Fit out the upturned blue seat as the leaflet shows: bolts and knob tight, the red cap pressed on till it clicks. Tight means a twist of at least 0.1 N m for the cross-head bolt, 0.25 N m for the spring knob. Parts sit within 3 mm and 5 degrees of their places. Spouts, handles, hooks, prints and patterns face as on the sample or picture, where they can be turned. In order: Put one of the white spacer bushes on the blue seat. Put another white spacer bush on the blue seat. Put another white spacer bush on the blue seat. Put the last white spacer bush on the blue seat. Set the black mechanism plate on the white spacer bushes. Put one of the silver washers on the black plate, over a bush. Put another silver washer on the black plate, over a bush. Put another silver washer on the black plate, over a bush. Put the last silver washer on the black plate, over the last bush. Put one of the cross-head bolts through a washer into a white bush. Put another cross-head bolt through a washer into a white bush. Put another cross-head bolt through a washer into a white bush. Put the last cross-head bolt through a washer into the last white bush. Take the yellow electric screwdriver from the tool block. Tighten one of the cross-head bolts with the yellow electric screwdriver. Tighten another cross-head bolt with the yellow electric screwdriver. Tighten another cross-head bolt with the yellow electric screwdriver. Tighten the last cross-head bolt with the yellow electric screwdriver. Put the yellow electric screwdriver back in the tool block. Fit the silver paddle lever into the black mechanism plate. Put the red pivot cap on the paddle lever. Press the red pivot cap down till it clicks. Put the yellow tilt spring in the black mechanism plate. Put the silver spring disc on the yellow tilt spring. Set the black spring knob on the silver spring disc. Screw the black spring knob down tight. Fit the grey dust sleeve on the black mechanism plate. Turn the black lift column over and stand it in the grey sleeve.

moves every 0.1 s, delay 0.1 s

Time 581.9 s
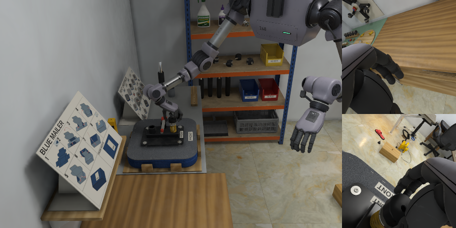C531 R485735621500600499600500504054t515512624i524581625m505582626r489540566l473538560e531655635 L610682482500600500574500567060t515491625i524415626m505415625r486415622l464415610e690664542

R500499499501492500500
R500500500
hold
hold
hold
Rt500503500i500496500m500496500
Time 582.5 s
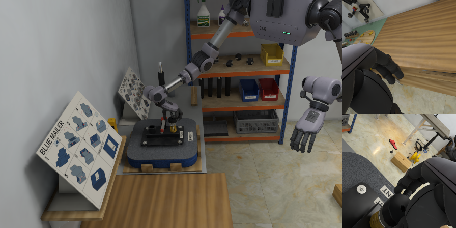C531 R485735621500600500598500521054t515512624i524581625m505582626r489540566l473538560e531655631 L610682482500600500574500567060t515491625i524415626m505415625r486415622l464415610e690664541

Rt500505500i500495500m500495500
Ri500495500m500495500
R500500500500502500500t500505500i500495500m500494500
R500500500500507500500t500504500i500495500m500494500
R500500500500513500500t500504500i500496500m500499500
